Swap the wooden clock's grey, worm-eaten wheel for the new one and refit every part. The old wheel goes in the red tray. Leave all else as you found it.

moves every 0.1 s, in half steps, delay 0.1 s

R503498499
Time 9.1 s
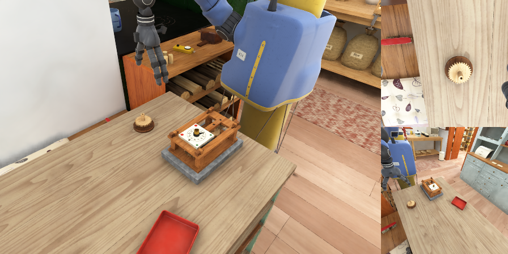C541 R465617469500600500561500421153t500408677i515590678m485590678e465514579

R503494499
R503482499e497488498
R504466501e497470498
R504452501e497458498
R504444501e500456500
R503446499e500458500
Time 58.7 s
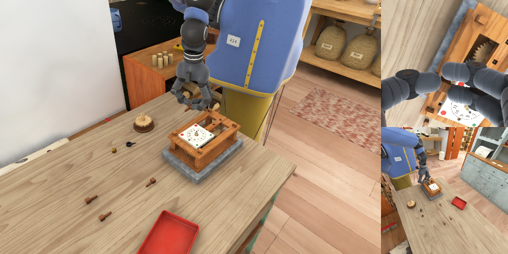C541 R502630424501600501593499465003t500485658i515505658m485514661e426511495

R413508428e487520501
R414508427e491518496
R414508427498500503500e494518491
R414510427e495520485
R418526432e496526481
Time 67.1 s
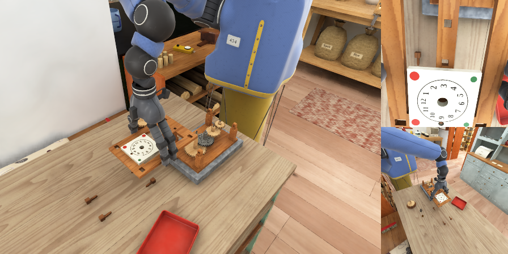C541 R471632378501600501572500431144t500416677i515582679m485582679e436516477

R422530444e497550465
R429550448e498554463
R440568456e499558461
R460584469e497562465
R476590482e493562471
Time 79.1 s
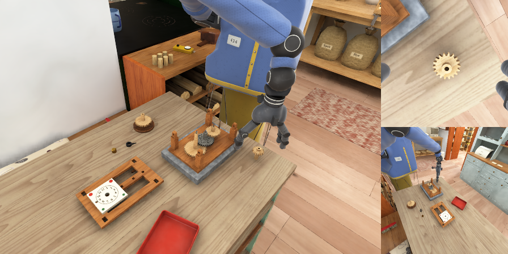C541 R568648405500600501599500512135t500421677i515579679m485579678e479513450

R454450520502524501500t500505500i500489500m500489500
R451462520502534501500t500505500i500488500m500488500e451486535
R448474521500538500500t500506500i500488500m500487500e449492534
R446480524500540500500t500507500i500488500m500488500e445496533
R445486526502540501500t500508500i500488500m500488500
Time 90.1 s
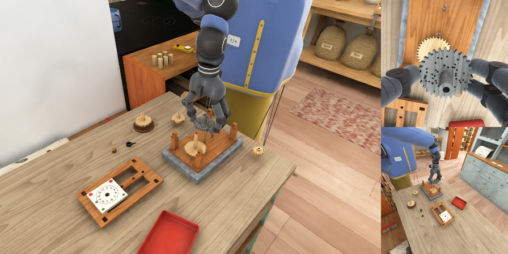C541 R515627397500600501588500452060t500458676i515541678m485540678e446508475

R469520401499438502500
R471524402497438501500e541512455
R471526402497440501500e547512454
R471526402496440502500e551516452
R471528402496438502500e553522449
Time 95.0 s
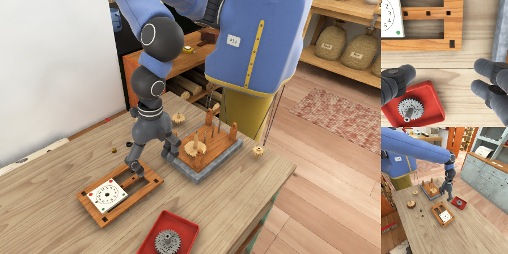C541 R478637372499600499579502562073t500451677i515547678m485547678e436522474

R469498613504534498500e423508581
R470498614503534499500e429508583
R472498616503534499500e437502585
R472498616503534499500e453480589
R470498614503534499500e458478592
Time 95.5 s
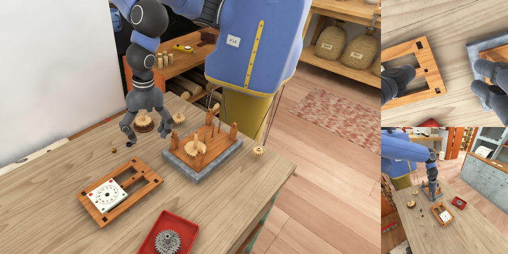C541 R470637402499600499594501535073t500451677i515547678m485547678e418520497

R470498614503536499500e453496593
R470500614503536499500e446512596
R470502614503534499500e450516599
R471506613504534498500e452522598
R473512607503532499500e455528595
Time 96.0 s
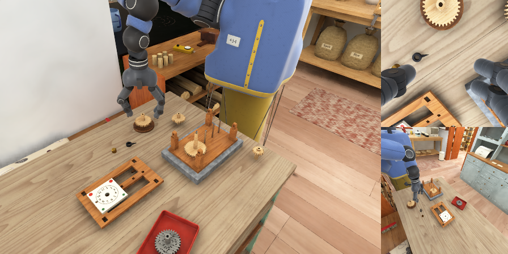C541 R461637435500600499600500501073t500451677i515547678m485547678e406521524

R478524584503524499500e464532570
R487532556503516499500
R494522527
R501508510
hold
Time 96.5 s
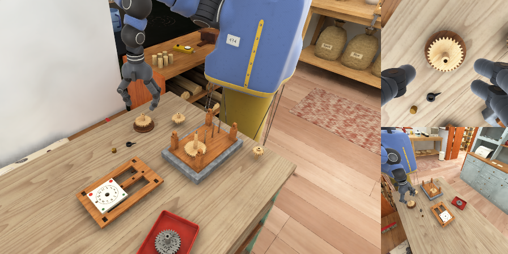C541 R457643448500600500599500489073t500451677i515547678m485547678e400526535

hold
R504526501
R504554501
R503572499e489540476
R503572499e490536479
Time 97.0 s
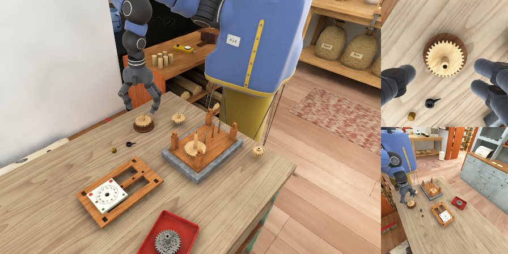C541 R457650448500600501599500489073t500451677i515547678m485547678e399531531

R504560501
R503546502t500504500i500496500m500496500
R502524501t500505500i500495500m500495500
R502508501t500505500m500495500
Rt500505500i500495500m500495500
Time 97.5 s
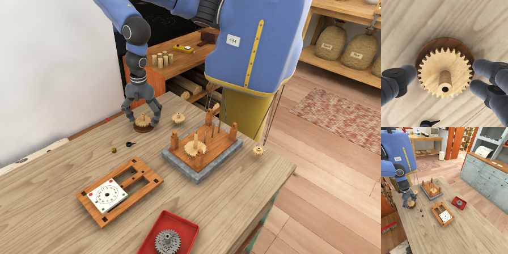C541 R457663448500600500599500489065t500455677i515543678m485543678e398537527

Rt500505500i500495500m500495500
R503498499t500505500m500495500
Rt500501500i500500501m500499500
Rt500504499i500498499m500498499
Rt500508498i500495499m500495499
Rt500510498i500492499m500493499
Ri500493499
R503494502i500492499m500492499
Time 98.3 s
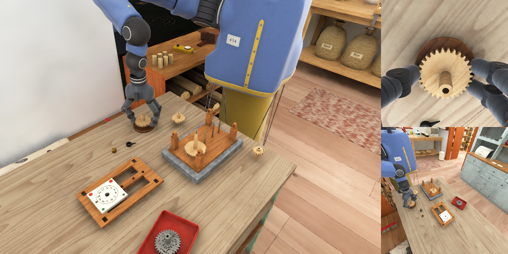C541 R457663448500600500599500489060t500459676i515541678m485540678e398537527

R503482502
R502470501m500493499
R503462499
R506460499500502500500
R524458489500508500500e515474491
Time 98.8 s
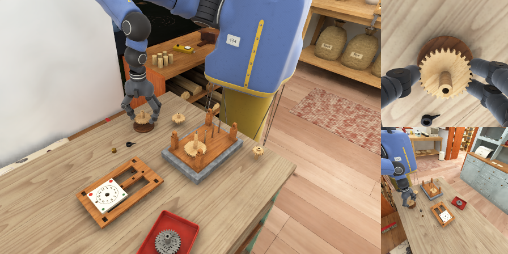C541 R458657448500600500599500488059t500459676i515540678m485540678e398534530

R546456478502514501500
R569454464502520501500
R582454456500524500500e536468435
R587456454500526500500e541468431
R589458456501528498500e543470430
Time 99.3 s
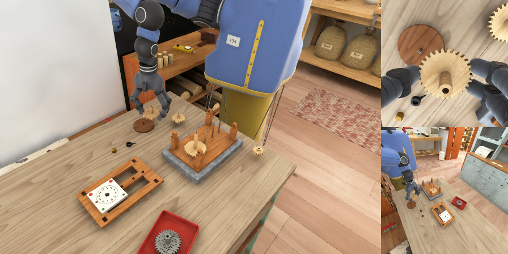C541 R472646439499600500596501472059t500459676i515540678m485540678e408524514

R589460456501528498500e545474431
R588460453498526499500e547476433
R588460453498526499500e551478433
R590460454501526498500e553478434
R590462454501526498500e554482435
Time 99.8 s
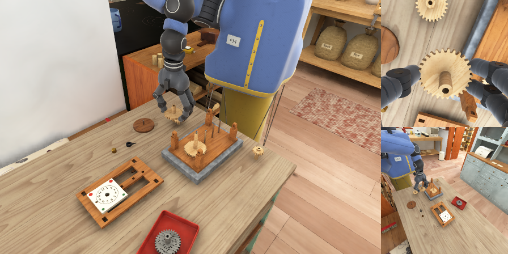C541 R495636427499600500586501449059t500459676i515540678m485540678e423515495

R590468454498526499500e556486436
R590478454498526499500e556494434
R583494457498524499500e552504436
R559516469500516500500
R535528483
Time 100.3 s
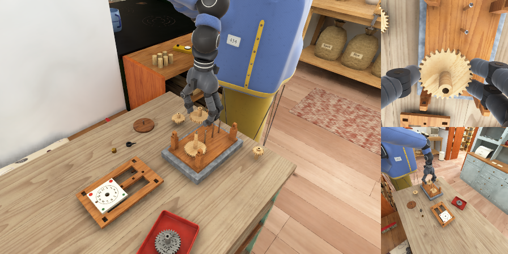C541 R517632415499600501572501431059t500459676i515540678m485540678e438513478

R515520495
R506508502498500499500
R502498501
hold
hold
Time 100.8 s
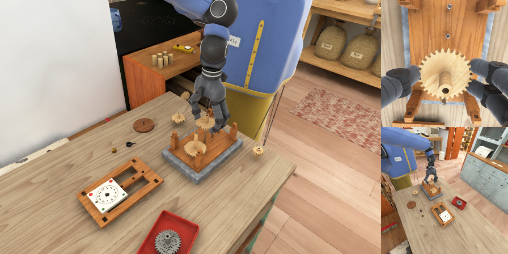C541 R520635413499600500571501430059t500459676i515540678m485540678e438516476

hold
R503504502
R505512503
R504516501
R503514499
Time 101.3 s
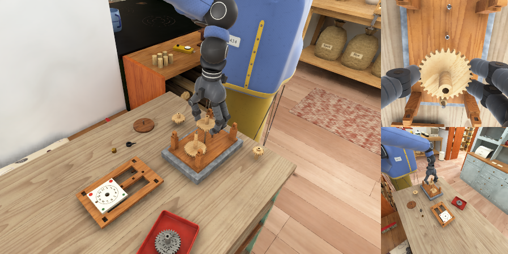C541 R520638413499600501571501430059t500459676i515540678m485540678e438517475

R503512499
R503510502
hold
hold
hold
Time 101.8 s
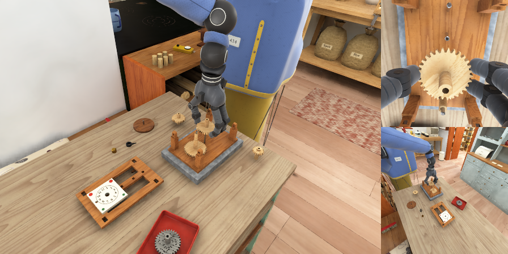C541 R520640413499600500571501430059t500459676i515540678m485540678e438519474

R502518501
R503538499e494524487
R503548499e497528483
R504546501e494530484
R503540502e493530486
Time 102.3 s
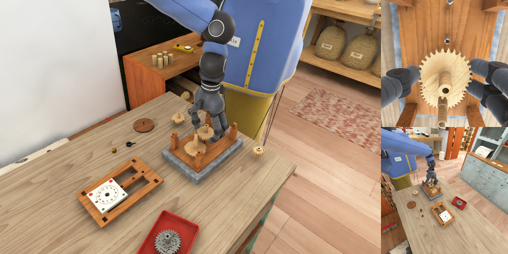C541 R520649413499600501571501430059t500459676i515540678m485540678e438524470

R502532501e493524488
R502524501e497520491
R502516501e493516496
Re496510499
R503500499
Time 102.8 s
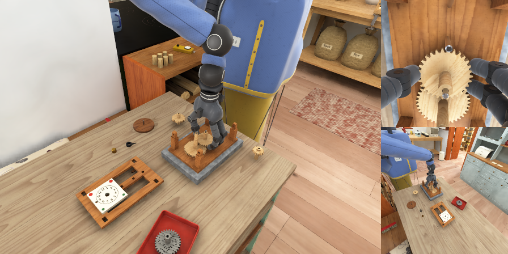C541 R520655413499600500571501430059t500459676i515540678m485540678e437528468

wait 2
Rt500507499i500495499m500495499
R504498501t500502500i500498500m500498500
Rt500499500i500501500m500501500
R502498501t500498500i500502500m500502500
R502498501t500497500i500504500m500504500
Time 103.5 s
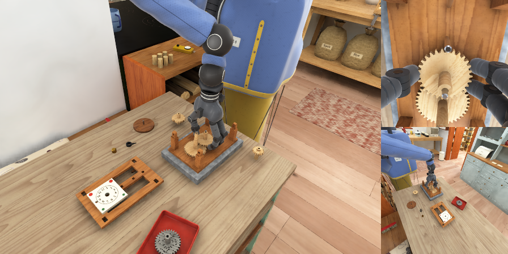C541 R520655413499600500571501430062t500457677i515541678m485540678e437528468

R502494501t500496500i500505500m500505500
R503470502t500495500i500506500m500506500
R501444503i500504500
R494420513i500502500e491452539
R484412528t500505500i500495500m500495500e483446556
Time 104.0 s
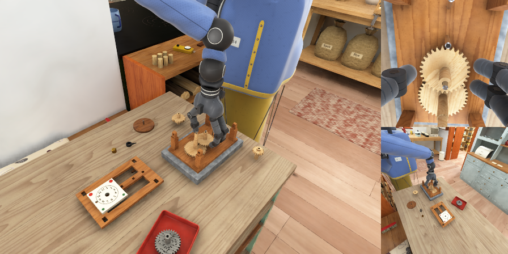C541 R519646414499600500571501430073t500452676i515547678m485547678e437522473

R471424551t500505500m500495500e467456569
R459454569t500505500m500495500e452478574
R450486580i500498500m500498500e442498574
R447512585t500506500i500496500m500496500e438514569
R446528586t500502500i500499500m500499500e437524566
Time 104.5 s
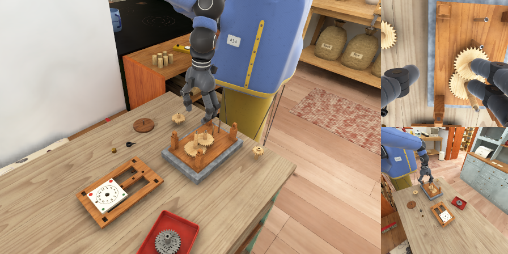C541 R508636432500600500571500430062t500457677i515542678m485542678e424516492

R448536583t500499500e439530563
R453544579t500498500e444534559
R457548572
R468546556
R481542533
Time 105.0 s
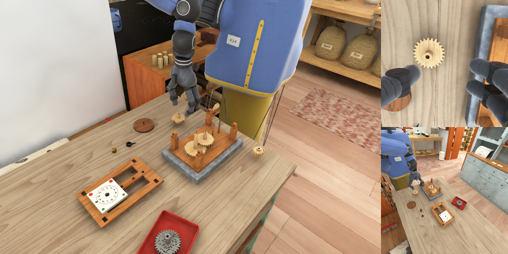C541 R495648451500600500571500430061t500458677i515541678m485541678e411525506

R493524514
hold
R503498502
hold
R502502501
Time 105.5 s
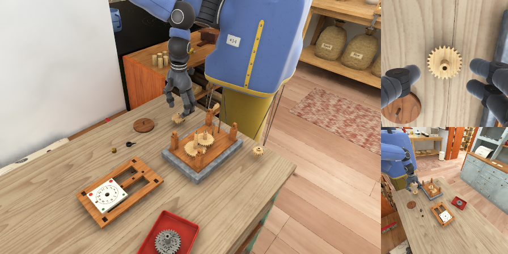C541 R494651453500600500571501430061t500458677i515541678m485541678e410527506

R502524501
R503546499e492532483
R503550499e492534483
R503540499t500504500i500496500m500496500e490530489
R503522502t500505500i500495500m500495500
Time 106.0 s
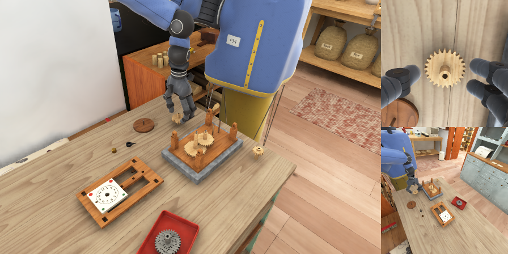C541 R494662453500600501571501430061t500458677i515541678m485541678e409533502

R503508502t500505500m500495500
Rt500505500i500495500m500495500
R503498499t500505500i500495500m500495500
Rt500501500i500495500m500495500
Rt500502500i500499500m500499500
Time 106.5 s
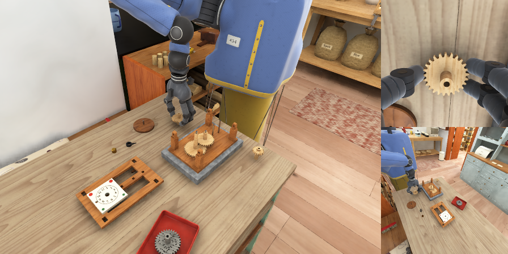C541 R494663453499600501571501430050t500463677i515535678m485535678e409534501

Rt500506498i500497499m500497499
Rt500510497i500495498m500495498
Rm500494498
Rt500509498i500493498m500493498
R503492499i500493499
R506470499m500493499
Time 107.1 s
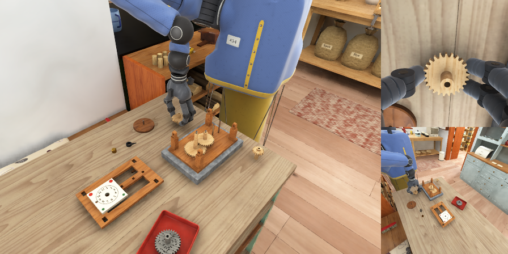C541 R494663453499600501571501430048t500465676i515535678m485535678e409534501

R512442493
R527420482e518450509
R542412465500500500500e530442494
R557420449e543446471
R567434439501500498500e550458456
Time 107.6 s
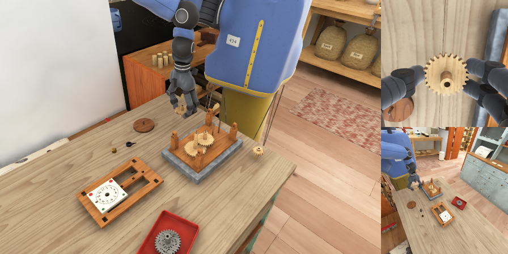C541 R500646447500600500571500430048t500465676i515535678m485535678e416521500

R574448431e555468443
R576458428499500497500e557476439
R579464427e558480437
R576468432e558486440
R565480445e548494448
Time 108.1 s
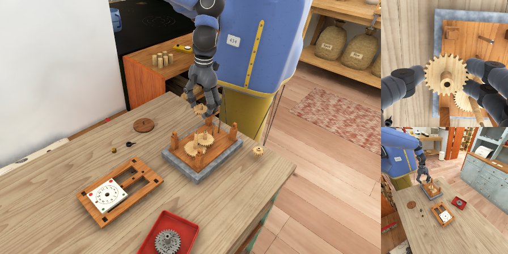C541 R521633427501600500571500430048t500465676i515535678m485535678e434513483

R549494458497500498500e532504462
R527500477
R509500494498500499500
hold
hold
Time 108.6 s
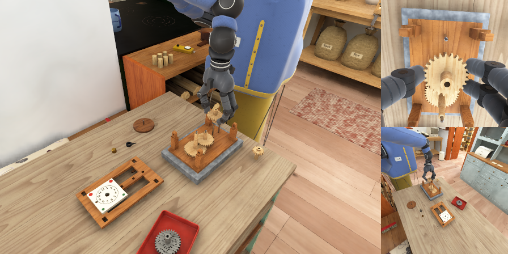C541 R527633421502600500571499430048t500465676i515535678m485535678e439513477

R503504499
R503512499
R502516501
R502516501
R502512501
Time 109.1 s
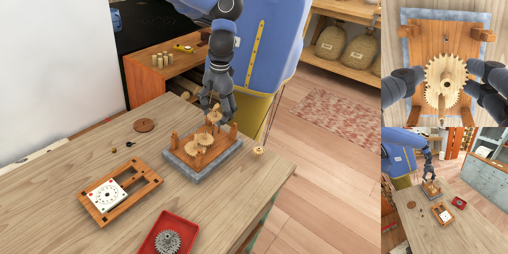C541 R527636421502600500571498430048t500465676i515535678m485535678e438515476

R504508501
R504504501
hold
R502498501
hold
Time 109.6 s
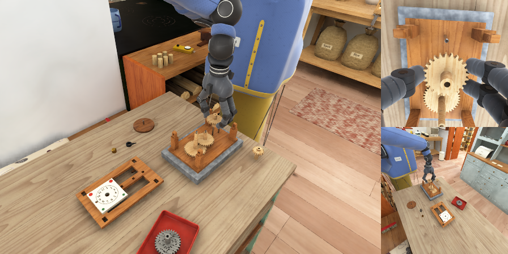C541 R527638421502600499571498430048t500465676i515535678m485535678e438516475

R502500501
R503516502
R503536502
R503548499e495530482
R503548499e497528483
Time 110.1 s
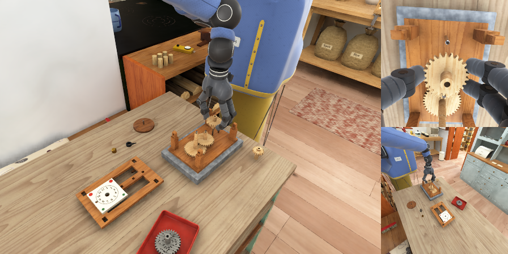C541 R527643421502600500571498430048t500465676i515535678m485535678e438520472

R502540501
R502532501
R502522501
R502516501
hold
